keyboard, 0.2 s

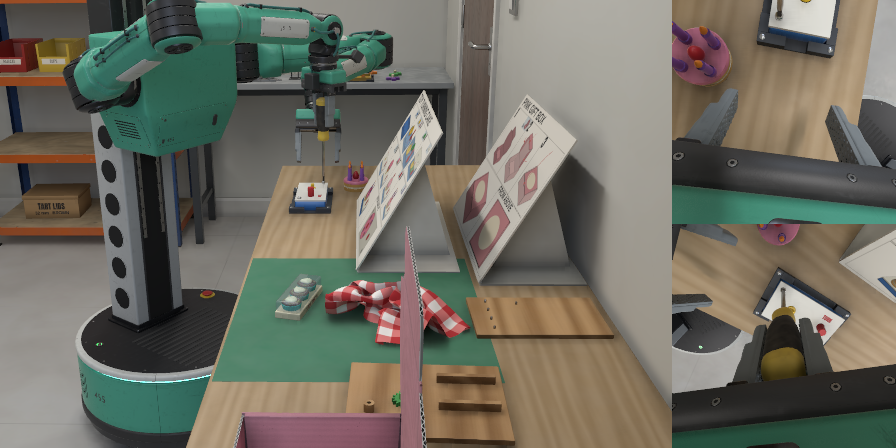R -32 398 1847, 0 100 -1, 64 0 -77, 29. L -51 514 1947, -2 87 -50, -100 0 3, 85. Base. Camera 582, 0 34 94, 100 1 0

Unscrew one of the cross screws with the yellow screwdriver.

R> w1 q23 x28
